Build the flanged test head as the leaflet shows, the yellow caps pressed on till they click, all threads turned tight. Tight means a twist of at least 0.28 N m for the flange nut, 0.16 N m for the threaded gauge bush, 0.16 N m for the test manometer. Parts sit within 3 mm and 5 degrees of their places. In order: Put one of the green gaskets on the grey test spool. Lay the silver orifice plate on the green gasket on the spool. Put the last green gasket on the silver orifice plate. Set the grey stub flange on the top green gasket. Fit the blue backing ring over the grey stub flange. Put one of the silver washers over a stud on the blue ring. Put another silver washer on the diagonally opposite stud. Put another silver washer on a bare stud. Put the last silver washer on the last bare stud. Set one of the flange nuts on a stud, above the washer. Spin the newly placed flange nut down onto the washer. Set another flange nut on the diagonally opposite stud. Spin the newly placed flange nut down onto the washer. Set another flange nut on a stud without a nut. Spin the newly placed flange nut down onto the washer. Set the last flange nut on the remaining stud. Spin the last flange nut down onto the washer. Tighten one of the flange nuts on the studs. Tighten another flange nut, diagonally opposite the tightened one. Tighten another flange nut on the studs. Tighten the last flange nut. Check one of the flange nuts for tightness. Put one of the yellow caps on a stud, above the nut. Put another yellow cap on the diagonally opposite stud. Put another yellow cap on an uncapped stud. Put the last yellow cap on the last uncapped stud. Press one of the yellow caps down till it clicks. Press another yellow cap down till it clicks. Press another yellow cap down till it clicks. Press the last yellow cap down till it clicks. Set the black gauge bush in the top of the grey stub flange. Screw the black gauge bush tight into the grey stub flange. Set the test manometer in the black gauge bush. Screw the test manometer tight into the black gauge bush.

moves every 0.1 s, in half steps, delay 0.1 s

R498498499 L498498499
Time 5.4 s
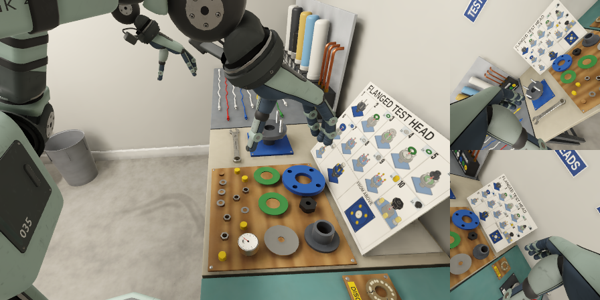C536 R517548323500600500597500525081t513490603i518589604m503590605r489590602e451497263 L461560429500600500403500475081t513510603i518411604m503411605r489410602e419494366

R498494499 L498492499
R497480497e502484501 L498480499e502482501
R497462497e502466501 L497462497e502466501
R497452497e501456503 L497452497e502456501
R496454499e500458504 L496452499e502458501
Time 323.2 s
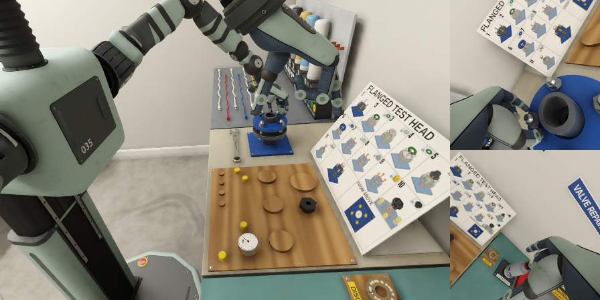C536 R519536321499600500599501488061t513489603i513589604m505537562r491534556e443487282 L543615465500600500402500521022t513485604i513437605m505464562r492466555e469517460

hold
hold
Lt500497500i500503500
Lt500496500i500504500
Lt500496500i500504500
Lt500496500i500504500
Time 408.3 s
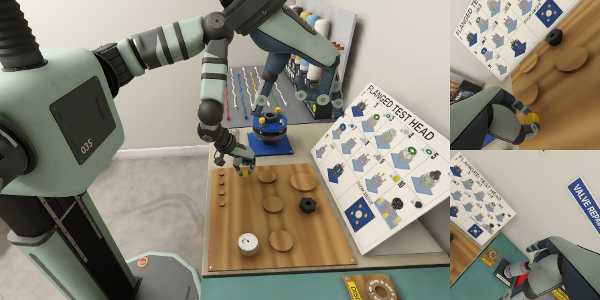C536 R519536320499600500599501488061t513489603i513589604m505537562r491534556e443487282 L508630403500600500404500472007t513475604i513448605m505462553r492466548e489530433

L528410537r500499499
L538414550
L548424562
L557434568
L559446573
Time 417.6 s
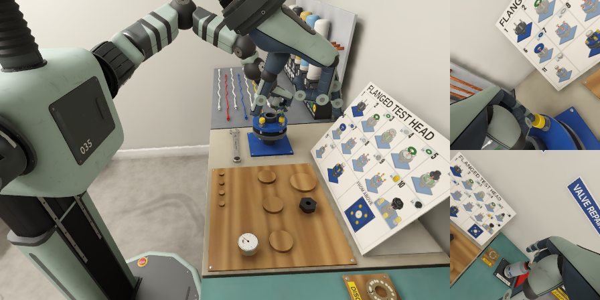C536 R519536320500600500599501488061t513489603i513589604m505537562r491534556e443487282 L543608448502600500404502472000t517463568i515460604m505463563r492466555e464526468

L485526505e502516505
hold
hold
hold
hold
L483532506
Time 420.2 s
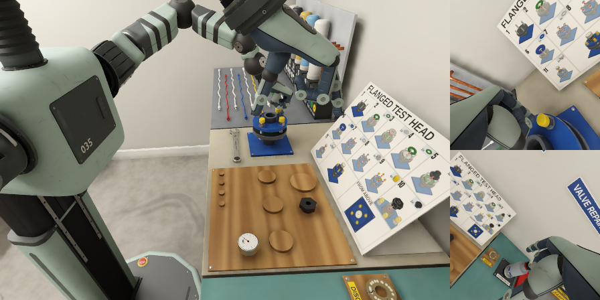C536 R519536321499600500599501488061t513489603i513589604m505537562r491534556e443487282 L543605450500600500403500475000t517463568i515461604m505463563r492466555e462526470

L497498551501522498500
L499498556500524500500i500501500
L499498551500524500500
L499498540500518500500i500501500
L498498527500512500500i500499500
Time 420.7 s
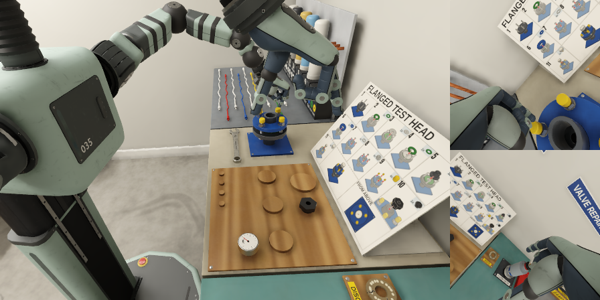C536 R519536321499600500599501488061t513489603i513589604m505537562r491534556e443487282 L543605464500600500400500495000t517463568i515461604m505463563r492466555e455530476

L497496512
hold
hold
Li499500500
L498500499
L496506499i500499500
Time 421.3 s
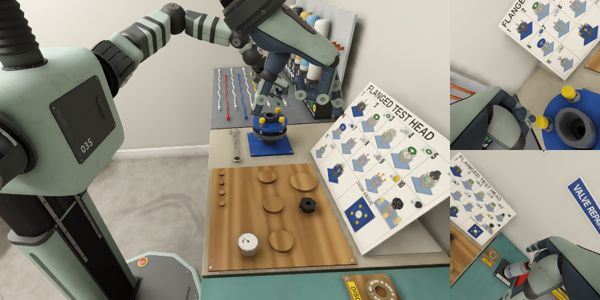C536 R519536321499600500599501488061t513489603i513589604m505537562r491534556e443487282 L543605465500600500400500498000t517463568i515462604m505463563r492466555e454531477

L496512499i500498501
L496514499
L496514500i500499500
L496510500i500499500
L493510501
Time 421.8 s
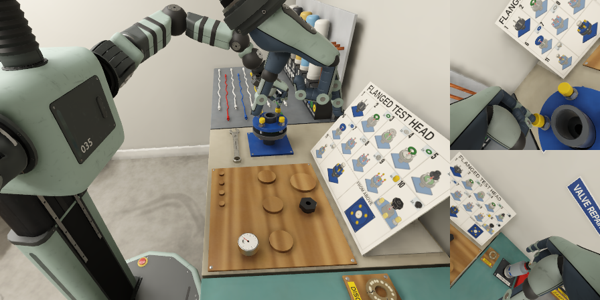C536 R519536321499600500599501488061t513489603i513589604m505537562r491534556e443487282 L543608465500600500400500498000t517463568i515462604m505463563r492466555e454532477

L493512501i500499500
L492516503i499497501
hold
L490516503i499496501
Li499497501
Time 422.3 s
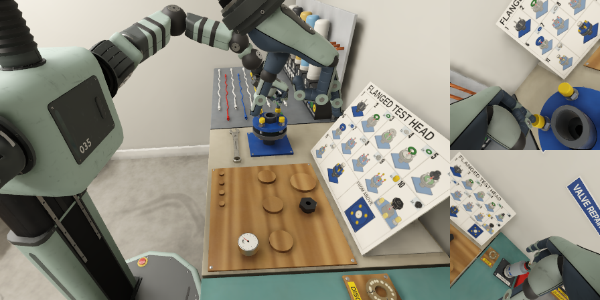C536 R519536320500600500599501488061t513489603i513589604m505537562r491534556e443487282 L543608465502600500400502498000t517463568i515462604m505463563r492466555e454532477

Li499497501
Li499496501
L490518504
L489522506i499496501
L489524506
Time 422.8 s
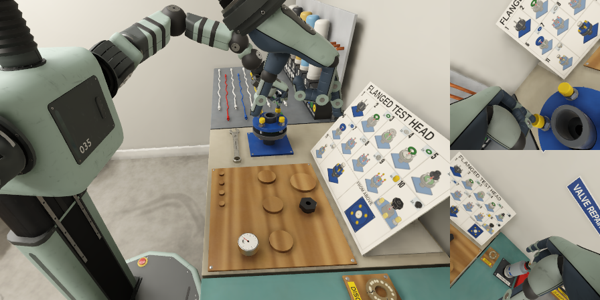C536 R519536320499600500599501488061t513489603i513589604m505537562r491534556e443487282 L543608466502600499400502498000t517463568i515462604m505463563r492466555e454532477

L487526506i499495502
Li498492502
hold
Li499494502
Li499495501
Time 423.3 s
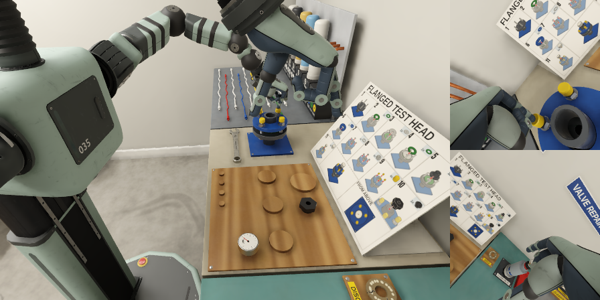C536 R519536320500600500599500488061t513489603i513589604m505537562r491534556e443487282 L543608465502600499400502498000t517463568i515461604m505463563r492466555e454533477

L488528508
L486532509i499494501
L485536511i498491503
L483536510i498493503
Li498489504
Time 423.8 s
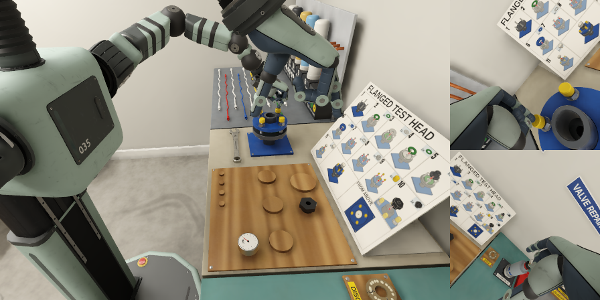C536 R519536320500600501599500488061t513489603i513589604m505537562r491534556e443487282 L543608466503600499400503498000t517463568i515462604m505463563r492466555e454533477

Li498493502
hold
L487536510
L486528507i498491503
L488518504i498490503
